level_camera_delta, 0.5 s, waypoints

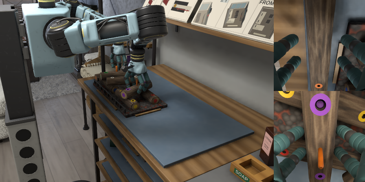R 3 483 1092, -1 100 1, -74 -1 68, 43, tips 18 -29 129, 19 30 131, -19 30 131, -19 -29 131. L -101 502 1433, -1 100 0, 50 0 -87, 57, tips 19 37 131, 19 -36 131, -19 -37 131, -19 37 131. Base. Camera 572, 0 41 91, 100 -1 0

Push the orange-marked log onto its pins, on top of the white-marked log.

R500500500500500500510t500494501i500504500m500504500r500494500 L499530500500500500501t500500500i500499500m500499500r500501500 B500500500
